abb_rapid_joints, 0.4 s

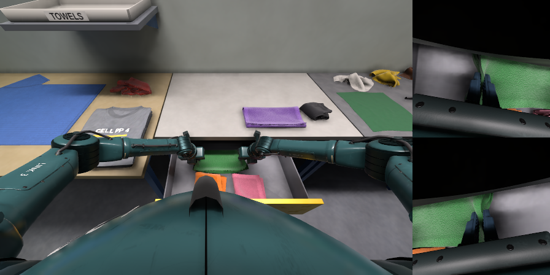R joints 61 38 -104 81 -124 37 -120, 507 -183 670, 33 19 -93, 6 -98 -18, 10. L joints 61 19 -104 74 50 -44 73, 505 45 669, 32 -20 -93, -6 -98 19, 6. Torso joints 385. Base. Head 0 50. Camera 106 0 1309, 64 0 -77, 0 -100 0
T_ROB_R: MoveAbsJ [61.4,38.2,-103.9,81.0,-124.3,36.5,-120.0], vmax, fine, tool0;
T_ROB_R: g_MoveTo 9.9;
T_ROB_L: MoveAbsJ [60.8,19.2,-103.6,74.3,50.3,-44.2,72.6], vmax, fine, tool0;
T_ROB_L: g_MoveTo 6.2;
Set_torso [385.2];
Set_base [0.0,0.0,0.0];
Set_head [0.0,50.0];

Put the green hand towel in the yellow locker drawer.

T_ROB_R: MoveAbsJ [61.1,37.9,-103.9,80.8,-125.1,36.9,-119.1], vmax, fine, tool0;
T_ROB_R: g_MoveTo 5.2;
T_ROB_L: MoveAbsJ [60.7,19.0,-103.6,73.9,50.0,-44.5,73.0], vmax, fine, tool0;
T_ROB_L: g_MoveTo 4.0;
